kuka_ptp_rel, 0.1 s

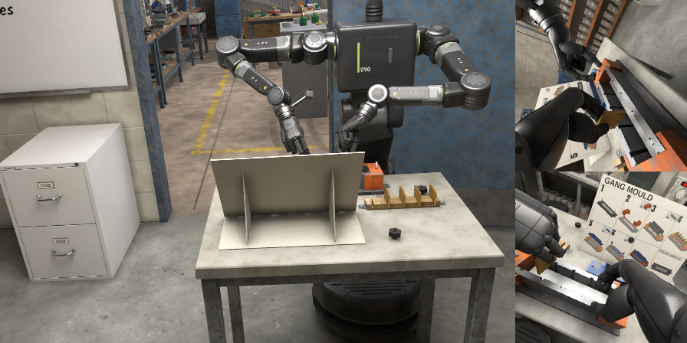R joints 49 94 -82 136 35 -30 76, 310 -283 126, 0 34 -94, 100 1 0, 27, tips 14 26 125, 23 68 126, 6 67 125, -10 40 66, -21 39 59. L joints 69 12 -95 112 33 -57 13, 345 -142 127, 45 -2 -89, 0 100 -2, 1, tips 15 -39 124, 24 -55 125, 6 -55 125, -10 -43 56, -22 -42 51. Torso joints 375. Base. Camera 1897 -344 765, -91 -6 -40, -4 100 -7

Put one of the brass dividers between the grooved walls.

R: GRIP(27.0)
L: PTP_REL {A1 -0.16, A2 -0.03, A3 -0.06, A4 -0.01, A5 -0.20, A6 -0.01, A7 0.05}
L: GRIP(0.0)
